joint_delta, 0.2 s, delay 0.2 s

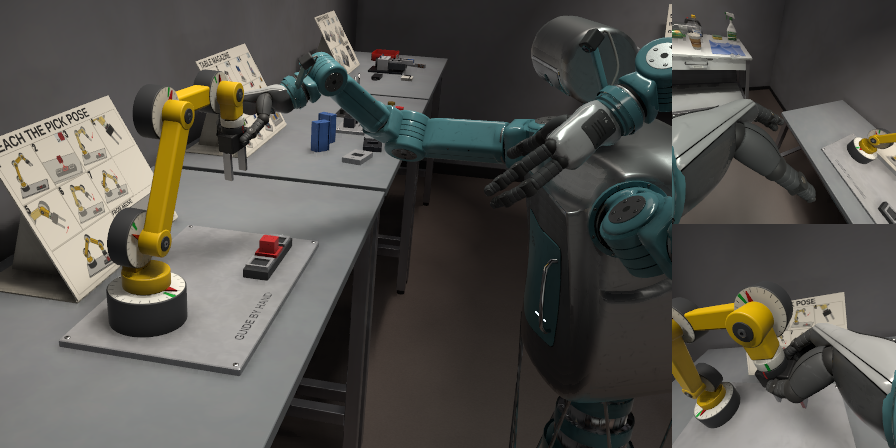R joints 92 30 -48 82 53 -65 83, 716 -117 252, 32 73 -60, 92 -39 2, 26, tips 16 25 124, 20 65 125, 4 66 125. L joints 60 114 25 143 114 -92 142, 318 301 335, 67 -42 -61, -38 -90 19, 96, tips 15 12 123, 21 -106 124, 4 -106 125. Torso joints 216. Base. Camera 547 1169 595, -2 -93 -37, -100 0 5

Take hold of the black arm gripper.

R338545550624543648490485t502533487i500476491m500487495 L499501500500500500500500 B500500500
